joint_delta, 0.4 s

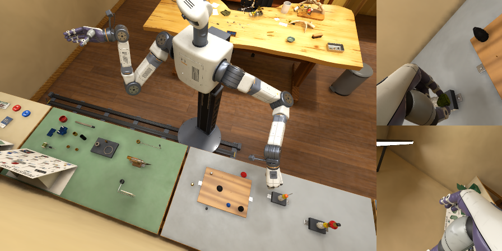R joints 49 15 26 143 -7 -96 81, 451 -447 623, 99 3 11, 2 -100 2, 96, tips 15 -12 123, 21 106 124, 4 106 125, -13 107 122, -28 104 102. L joints -47 46 46 108 33 -58 20, 294 669 114, -12 24 -96, -85 -53 -3, 10, tips 16 -28 124, 16 -62 126, 7 -44 66, -10 -41 59, -21 -41 54. Torso joints 806. Base. Camera 736 475 1186, -38 -32 -87, -61 79 -2

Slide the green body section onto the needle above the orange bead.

L506551454534330405536490t500494499i501506498m500500501r500500501l500500500 B500500500
